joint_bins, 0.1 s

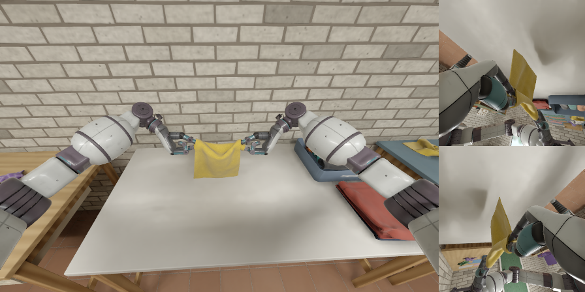R joints 76 41 -54 79 119 -90 138, 737 -112 1073, -1 100 -7, -50 -7 -87, 0, tips 19 47 153, 25 69 154, 9 55 84. L joints 77 42 -55 79 120 -89 137, 736 113 1074, -2 -100 -6, 49 -6 87, 0, tips 17 -47 153, 26 -65 155, 9 -55 84. Torso joints 519. Base. Head 0 38. Camera 175 0 1504, 79 0 -62, 0 -100 0

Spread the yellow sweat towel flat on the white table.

128 128 128 128 128 128 128 0 128 128 128 128 128 128 128 128 128 128 128 128 128 128 128 128 0 128 128 128 128 128 128 128 128 128 128 128 128 128 128 128
